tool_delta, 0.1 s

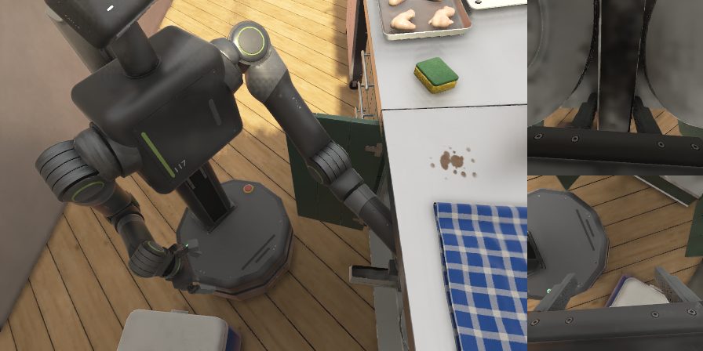R -313 843 264, 32 94 13, 46 -4 -88, 110. L 249 939 242, 7 100 -1, -18 0 -98, 47. Camera 959, -13 82 56, 99 16 0

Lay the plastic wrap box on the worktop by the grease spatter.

R500500500 L487501498500500500490
